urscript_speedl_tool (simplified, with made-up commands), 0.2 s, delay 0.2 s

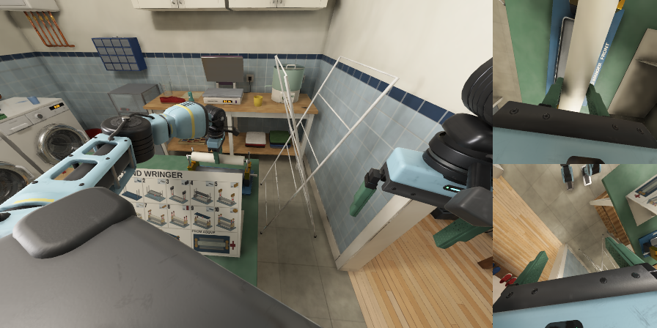R 248 248 146, 0 100 0, -89 0 46, 110. L -129 473 608, -1 100 0, -13 0 -99, 43. Base. Head 27 40. Camera 1441, 0 64 77, 100 0 0

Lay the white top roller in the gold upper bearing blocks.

right: speedl(in_tool([0.000, 0.000, 0.000, 0.00, 0.00, 0.00]), a=5)
right: rq_move(0)
left: speedl(in_tool([0.026, 0.004, 0.062, 0.00, 0.05, 0.00]), a=5)
left: rq_move(181)
set_base([0.000, 0.000, 0.00])
set_head([0.00, 0.00])
